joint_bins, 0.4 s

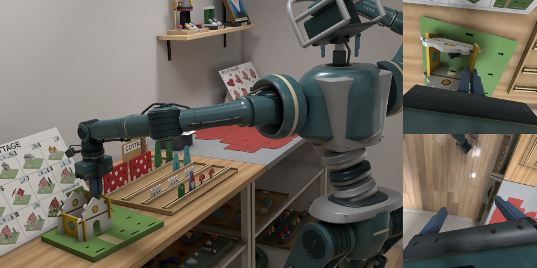R joints 149 59 -112 98 -57 115 -105, 361 -328 1257, 1 0 -100, 58 82 0, 110. L joints 86 85 -99 68 -85 78 3, 371 643 909, 1 0 -100, 36 -93 1, 5. Torso joints 407. Base. Camera -1127 1137 1510, 84 -48 -26, -51 -86 -3

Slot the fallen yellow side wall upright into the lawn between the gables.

128 128 128 128 128 128 128 255 123 126 126 126 130 122 127 0 128 128 128 128
